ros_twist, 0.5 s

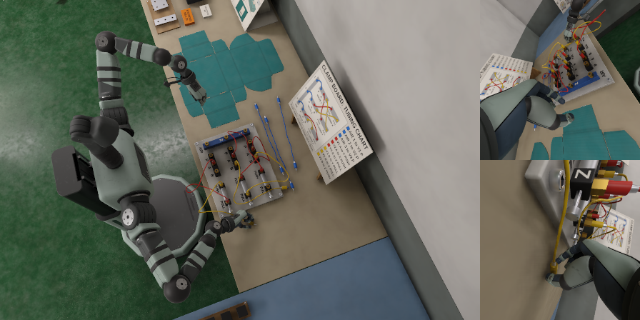R 465 -323 812, 54 -46 -70, 66 75 1, 12, tips 13 22 104, 13 57 106, 6 36 62, -8 33 55. L 421 227 987, -1 0 -100, -45 89 0, 13, tips 12 -22 104, 13 -57 106, 6 -37 62, -8 -34 55. Base. Camera 389 -598 2408, 8 33 -94, 94 -33 -4

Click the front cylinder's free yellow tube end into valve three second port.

right_twist: {linear: {x: 0.001, y: 0.000, z: -0.008}, angular: {x: 0.00, y: 0.00, z: 0.00}}
right_gripper: {position: 0.006}
right_thumb: {thumb_x: 0.001, thumb_y: 0.006, thumb_z: 0.000}
right_index: {index_x: -0.001, index_y: -0.012, index_z: 0.000}
right_middle: {middle_x: 0.000, middle_y: 0.000, middle_z: 0.000}
right_ring: {ring_x: 0.000, ring_y: 0.000, ring_z: 0.000}
left_twist: {linear: {x: 0.000, y: 0.001, z: 0.000}, angular: {x: 0.00, y: 0.00, z: 0.00}}
left_gripper: {position: 0.013}
left_thumb: {thumb_x: 0.000, thumb_y: 0.000, thumb_z: 0.000}
left_index: {index_x: 0.000, index_y: 0.000, index_z: 0.000}
left_middle: {middle_x: 0.000, middle_y: 0.000, middle_z: 0.000}
left_ring: {ring_x: 0.000, ring_y: 0.000, ring_z: 0.000}
cmd_vel: {linear: {x: 0.000, y: 0.000}, angular: {z: 0.000}}
